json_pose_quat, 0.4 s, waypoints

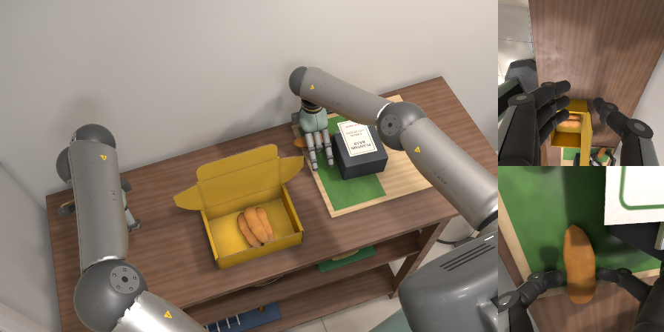R 688 -240 14, -11 4 -99, -94 32 11, 42, tips 0 -31 129, 23 102 129, 0 29 131, -23 103 129. L 653 313 234, -2 -9 -100, 97 -23 0, 31, tips 0 25 145, 23 -23 146, 0 -23 146, -23 -23 146. Base. Camera 70 283 1226, 46 -23 -86, -54 -84 -6
{"right": {"position": [0.688, -0.240, 0.014], "rotation": [0.033, 0.583, -0.811, -0.046], "gripper": 0.042, "thumb": [0.000, -0.031, 0.129], "index": [0.023, 0.102, 0.129], "middle": [0.000, 0.029, 0.131], "ring": [-0.023, 0.103, 0.129]}, "left": {"position": [0.653, 0.313, 0.234], "rotation": [0.028, 0.784, 0.620, -0.034], "gripper": 0.031, "thumb": [0.000, 0.025, 0.145], "index": [0.023, -0.023, 0.146], "middle": [0.000, -0.023, 0.146], "ring": [-0.023, -0.023, 0.146]}, "base": [0.000, 0.000, 0.000]}

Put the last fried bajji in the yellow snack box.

{"right": {"position": [0.687, -0.240, 0.012], "rotation": [0.035, 0.583, -0.810, -0.048], "gripper": 0.019, "thumb": [0.000, -0.025, 0.129], "middle": [0.000, 0.021, 0.130], "ring": [-0.023, 0.102, 0.130]}, "left": {"position": [0.653, 0.314, 0.234]}}
